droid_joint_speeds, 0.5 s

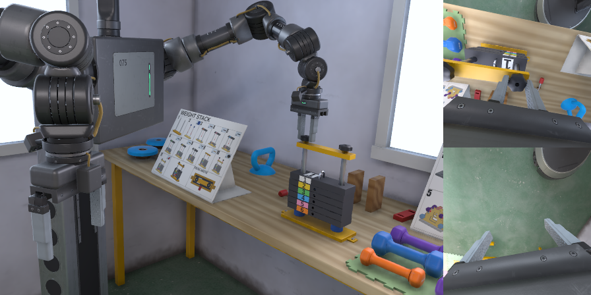R joints -13 109 8 117 -76 14 122, 353 -550 1014, 0 0 -100, 0 100 0, 110. L joints 119 20 -129 86 -64 29 -150, 595 235 1035, 0 0 -100, -84 54 0, 35. Torso joints 742. Base. Camera 754 -1021 1308, -32 91 -25, 94 34 3

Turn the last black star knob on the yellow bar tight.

[0.00, 0.00, 0.00, 0.00, 0.00, 0.00, 0.00, 0.00, 0.00, 0.00, 0.00, 0.01, 0.00, 0.00, 0.00, 0.51, 0.000, 0.000, 0.000, 0.000]
